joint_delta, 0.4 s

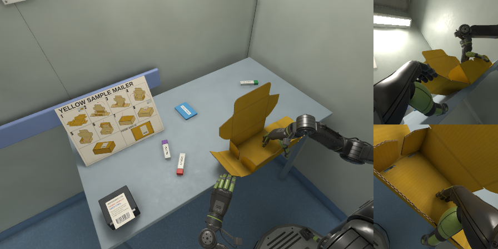R joints 39 14 -41 108 26 -105 36, 451 -50 810, -21 -3 -98, 95 22 -21, 96, tips 15 -8 122, 21 104 125, 4 107 125, -13 107 121, -28 104 102. L joints -9 23 19 96 127 -68 -90, 409 246 826, 53 -74 -41, -25 33 -91, 67, tips 15 -6 124, 21 -88 125, 4 -87 125, -12 -89 122, -27 -89 109. Torso joints 341. Base. Camera 123 569 1687, 59 -30 -75, -50 -87 -5

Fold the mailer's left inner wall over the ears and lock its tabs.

R491499498478505506498500t500501500i500501500m500503500r500500500l500500500 L577587397581445535650501t500500500i500499500m500498500r500500500l500499500 B500500500
